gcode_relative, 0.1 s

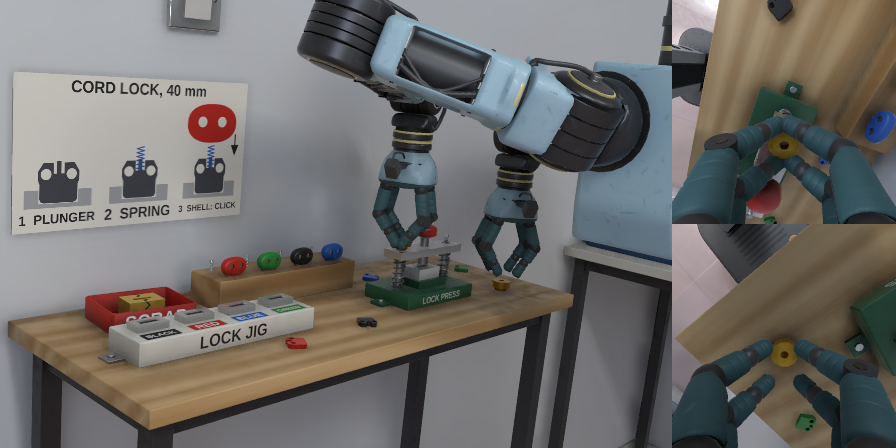R 332 -77 42, 0 0 -100, 57 82 0, 18, tips 19 -17 131, 19 17 131, -19 17 131, -19 -17 131. L 376 143 101, -1 0 -100, 93 36 0, 0, tips 19 4 130, 19 -6 130, -19 -4 129, -19 5 129. Base. Camera -417 1114 360, 68 -71 -19, -71 -70 9

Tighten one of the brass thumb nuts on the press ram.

T1 G91 G1 X0.0 Y0.0 Z0.0 A0.0 B0.0 C0.0 S18.3
T2 G91 G1 X0.0 Y0.0 Z0.0 A-0.4 B-0.1 C-12.7 S0.0
